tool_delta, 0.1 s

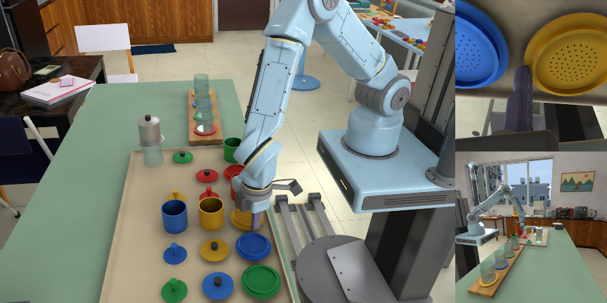R 60 579 606, 0 100 0, -43 -1 90, 72. Base. Camera 1428, 0 54 84, 100 0 0

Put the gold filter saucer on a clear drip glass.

R500500500500500500490
